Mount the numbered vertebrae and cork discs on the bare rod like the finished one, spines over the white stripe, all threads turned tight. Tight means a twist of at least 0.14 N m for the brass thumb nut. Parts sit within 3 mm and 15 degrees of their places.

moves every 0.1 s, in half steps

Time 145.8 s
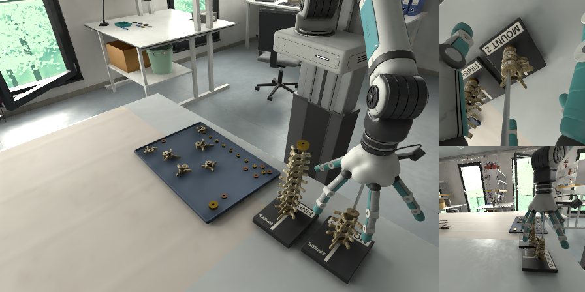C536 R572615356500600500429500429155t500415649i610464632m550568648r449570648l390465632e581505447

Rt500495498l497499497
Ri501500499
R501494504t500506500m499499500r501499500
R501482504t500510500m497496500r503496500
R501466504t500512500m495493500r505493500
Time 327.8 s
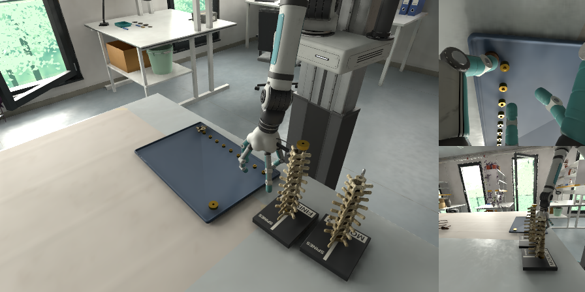C536 R528648428485599503403484516070t500457645i613463629m525535646r475535646l387463629e556492462

R500502500
R499500490t500499501
R496500477t500498501
R494500471
R492500475t500497502
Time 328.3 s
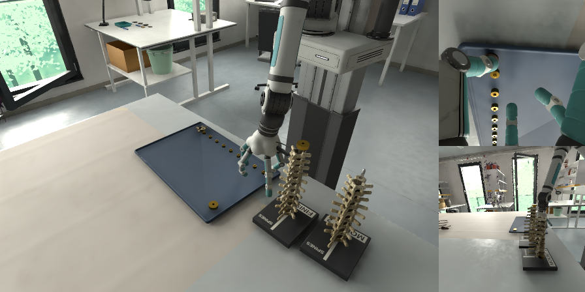C536 R527648423485599503402485516069t500459645i613463629m525535646r475535646l387463629e556493461

R490500482
R488500489
R486502493t500496501
R486502493
R481502495
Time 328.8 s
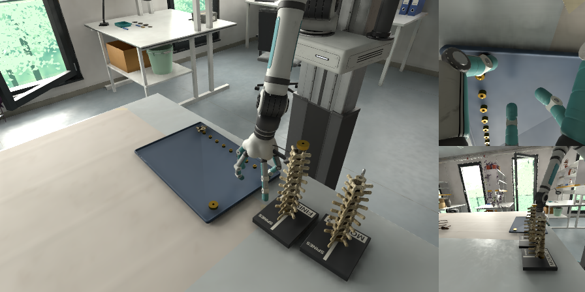C536 R524648419485599502402485516070t500457646i613463629m525535646r475535646l387463629e555495460

R474502501
R471502506
R474502509500498503500
R475500508t500501500
R477496507
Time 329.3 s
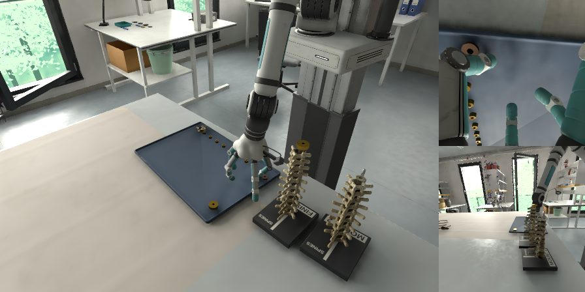C536 R517648420485599502402484515071t500455646i613463629m525535646r475535646l387463629e551497461

R477496507t500502499
R477498507
R485498504
hold
R503490503
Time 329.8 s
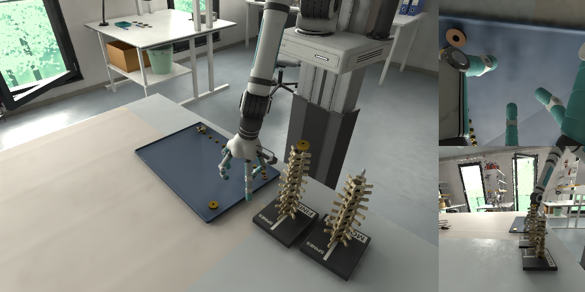C536 R513648421484599502402484515070t500457645i613463629m525535646r475535646l387463629e549497462

R503482503t500502498m499499498r501499498
R503476503499502498500t500505494m497496494r503496494
R507476502t500509490m495493490r505493490
R514486504498504494500t500510489m494492489r506492489
R519498505498506491500t500511492m494492492r506492492
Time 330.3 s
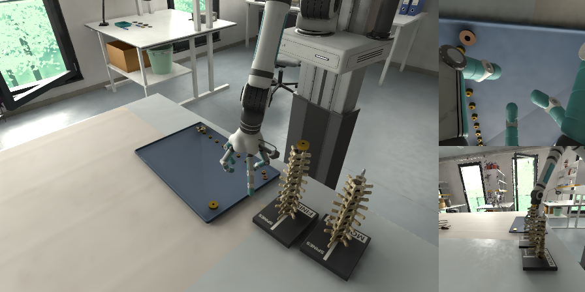C536 R515644421487599502402487518050t500467634i613463629m520527635r481527635l387463629e550494464

R522504505498506491500t500508496m494492496r506492496
R522506505497506490500t500505499m494492499r506492499
R522506505498506488500m497496500r503496500
R522504505499506490500t500502501m497496500r503496500
R522504505498506491500t500503501m497496500r503496500
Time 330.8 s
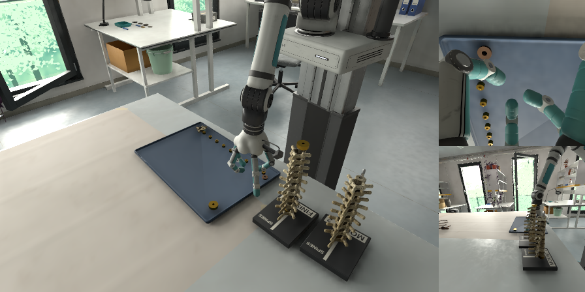C536 R521646421496600501403496523032t500474633i613463629m514519633r486518633l387463629e550494464

R521504506498506491500t500504500
R512502505498504494500t500506500
Rt500504498i499500501m499498498r501498498
Rt500501500i501500500m500500499r500500499
Rt500501500
Rt500498501m502503501r498503501
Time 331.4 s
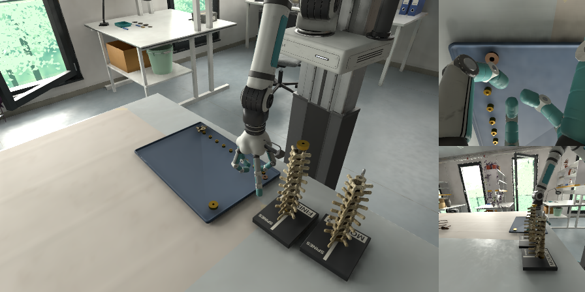C536 R524646422500600500403500526023t500480633i614463628m512515632r489515632l387463629e550494464

R501490502t500495500m504505501r496505501
R501482502t500491500i499500501m505508501r495508501
R501474504t500490501m506509501r494509501
R501472504501498502500t500489505m507510505r493510505
R500476503502496506500t500489508m507510508r493510508
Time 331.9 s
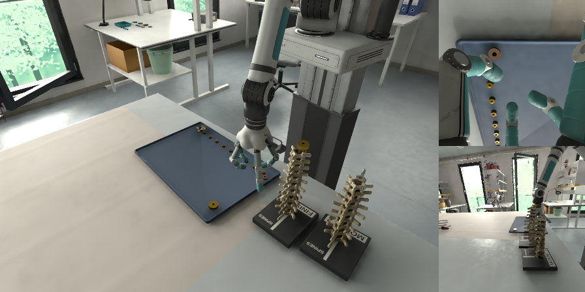C536 R524641422499600500403499525049t500467636i613463629m519526635r481526635l387463629e551491466

R501478502502496509500t500490510m507510511r493509510
R503484503501494510500t500493508r496505507
R501488504502494512500m503504505r497504505
R501490504502496509500m501501502
R501492502502496509500
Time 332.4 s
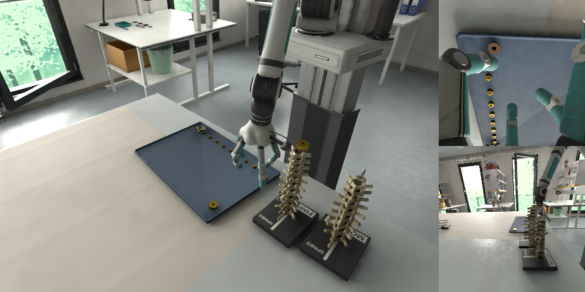C536 R524638422490599502403490520069t500458645i613463629m525535645r475535645l387463629e555488466

R501494502501496507500
R501494504502496506500t500499500
R500494506502496506500
R501494504
R501496502500498503500
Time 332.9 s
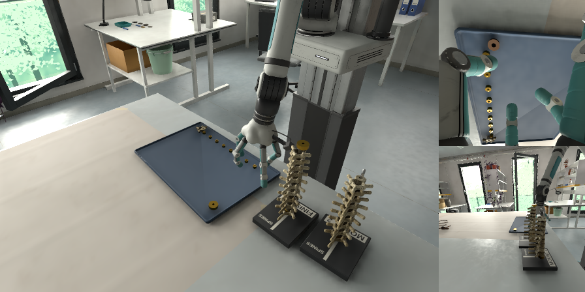C536 R523637422485599503403485517070t500458645i613463629m525535645r475535645l387463629e557487466

hold
hold
hold
R501520504
R501540504
R500542503
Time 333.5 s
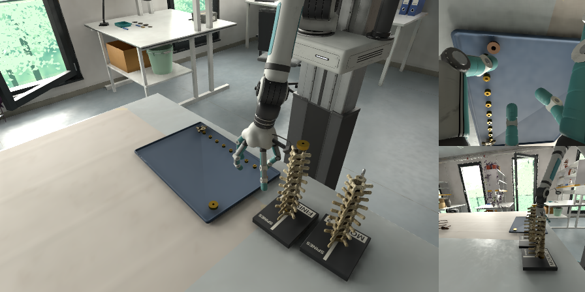C536 R524640422484599503403484516070t500457645i613463629m525535645r475535645l387463629e556490464

R501532502
R501524502
R501518504
R501510504
R498502504
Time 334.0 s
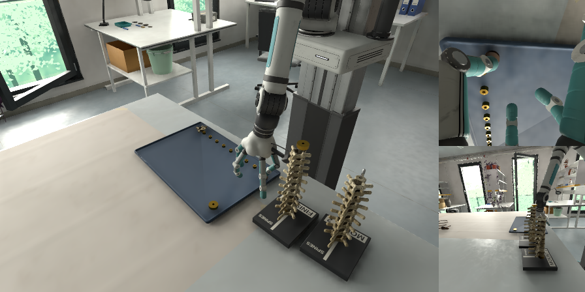C536 R524648422484599502403484517069t500459645i613463629m525535645r475535645l387463629e554494461

R488502505t500498501
R477502507
R471500509
R469500510t500497501
R471502509
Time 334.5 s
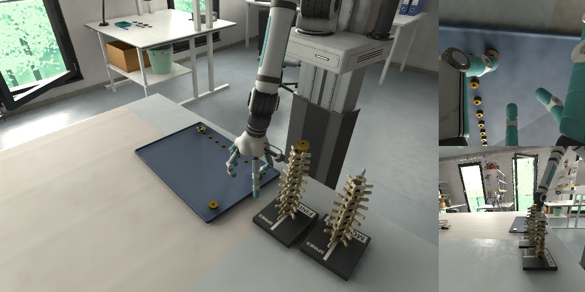C536 R518648423485599502403485516070t500458645i613463629m525535645r475535645l387463629e551495462

R472502508
R479502510
R486502509t500498501
hold
R498500504t500497502
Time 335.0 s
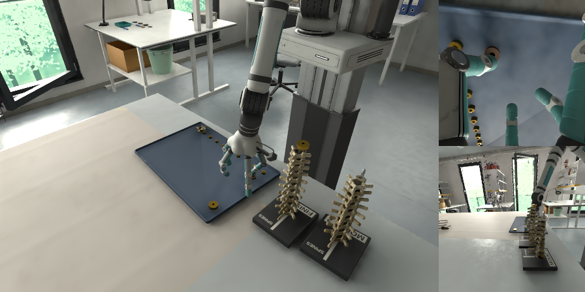C536 R513648424485599502403485516070t500457645i613463629m525535645r475535645l387463629e549496463

R498494504
R498486504t500499501m499498498r501498498
R503478503500502500500m497495494r503495494
R507476502499502498500m495493490r505493490
R514486501499504496500m494492489r506492489
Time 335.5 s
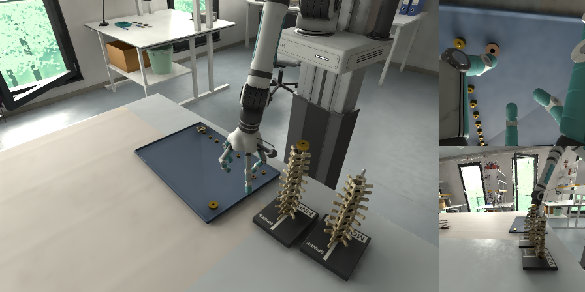C536 R514644424485599502403485517064t500456646i613463629m522530640r478530640l387463629e550493465

R520498499498506491500m494492492r506492492
R521504498497506490500m494491496r507491496
R520504499497506490500m494492499r506491499
R521504500498506491500m497496500r503496500
R523506499499506490500t500499500m497496500r503496500
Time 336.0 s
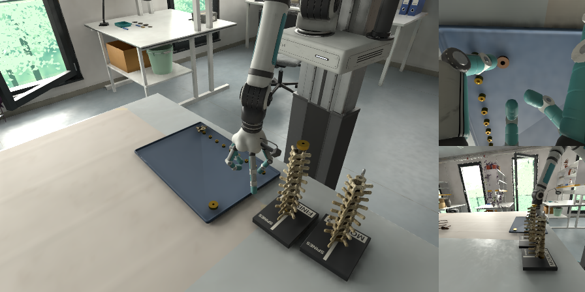C536 R519645423494600501403494523044t500456646i613463629m514519633r486519633l387463629e550493465

R523506499498508488500t500503500m499499499r501499499
R519504497498506491500t500511497i498501502m496495496r504495496l502501502
R511502501499504496500t500485500i500500499m498498500r501498500l501500500
Rr501499501l500499500
R500498503499500498500t500484501i501500499l499499499
